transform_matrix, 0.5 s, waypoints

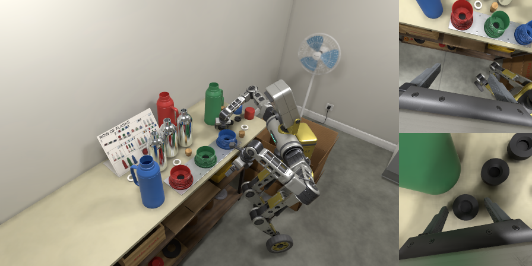R 323 -466 804, -3 -46 -89, -100 6 0, 84. L 405 245 1111, 27 -32 -91, -77 -64 0, 110. Base. Camera 696 1131 2106, -9 -76 -64, -99 12 0
right matrix: -0.055 -0.998 -0.030 0.323 -0.888 0.062 -0.456 -0.466 0.457 0.001 -0.890 0.804; gripper: 0.084
left matrix: 0.583 -0.766 0.270 0.405 -0.695 -0.642 -0.324 0.245 0.421 0.001 -0.907 1.111; gripper: 0.110
base: 0.000 0.000 0.000

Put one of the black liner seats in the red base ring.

right matrix: -0.054 -0.998 -0.029 0.323 -0.889 0.062 -0.455 -0.465 0.456 0.001 -0.890 0.804; gripper: 0.047
